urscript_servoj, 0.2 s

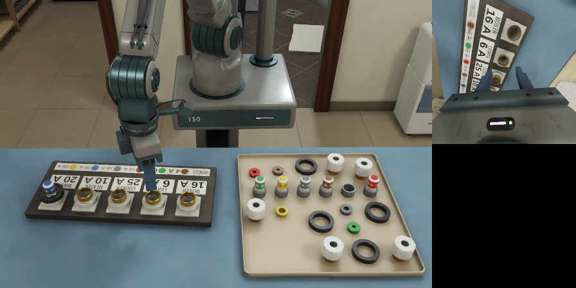R joints 29 24 15 106 -9 50 -121, 520 -148 115, 1 -1 -100, 94 35 0, 51. Torso joints 472. Base. Camera 1145 -11 710, -77 0 -64, 1 100 -1
servoj([0.5132, 0.4270, 0.2595, 1.8542, -0.1546, 0.8676, -2.1041])
rq_move(137)
set_torso([0.472])
set_base([0.000, 0.000, 0.0000])

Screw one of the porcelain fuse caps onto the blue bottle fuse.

servoj([0.4262, 0.4153, 0.2901, 1.8779, -0.1578, 0.8612, -2.0194])
set_base([0.000, 0.000, -0.0004])
